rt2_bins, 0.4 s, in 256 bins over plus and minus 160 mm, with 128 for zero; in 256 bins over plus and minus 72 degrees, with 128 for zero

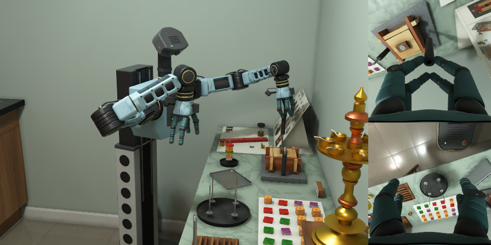R 319 -328 294, 0 0 -100, 0 100 0, 112, tips 19 -66 131, 19 66 131, -19 66 131, -19 -66 131. L 540 306 243, 24 -2 -97, 10 99 1, 14, tips 18 14 131, 19 -16 131, -19 -6 127, -19 7 128. Base. Camera 969 -1607 776, -43 85 -29, 89 45 0

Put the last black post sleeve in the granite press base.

0 128 128 128 128 128 128 0 128 128 128 128 128 128 128 128 128 128 128 128 127 128 89 128 128 128 255 128 128 128 128 128 128 128 128 128 128 128 128 128 128 128
